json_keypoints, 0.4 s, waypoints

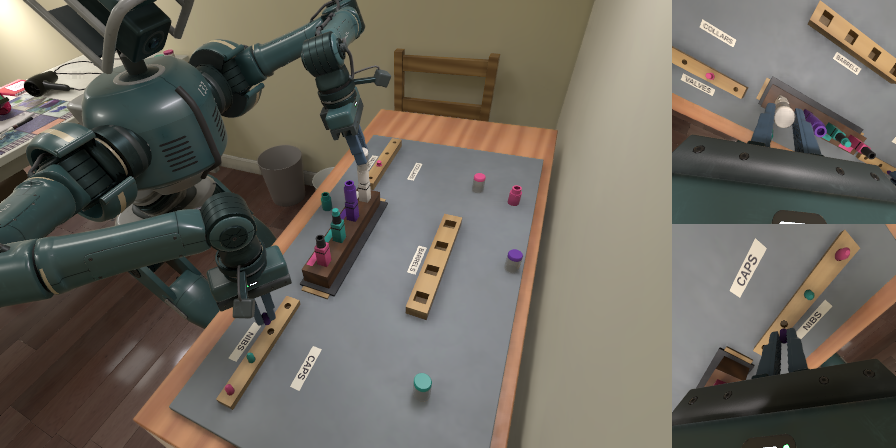R 430 -256 76, -1 0 -100, -65 -76 1, 10. L 459 102 170, 24 8 -97, 29 -96 -1, 24. Base. Camera 752 -512 604, -39 63 -67, 89 43 -11
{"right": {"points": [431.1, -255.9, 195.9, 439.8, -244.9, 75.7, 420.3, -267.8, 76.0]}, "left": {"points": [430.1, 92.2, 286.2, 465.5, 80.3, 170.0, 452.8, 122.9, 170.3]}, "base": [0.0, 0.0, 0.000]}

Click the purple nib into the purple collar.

{"right": {"points": [431.1, -255.8, 195.4, 436.6, -248.7, 75.4, 423.6, -263.9, 75.5]}, "left": {"points": [430.1, 92.1, 277.4, 464.0, 85.4, 161.3, 454.4, 117.5, 161.5]}, "base": [-0.1, 0.1, 0.000]}
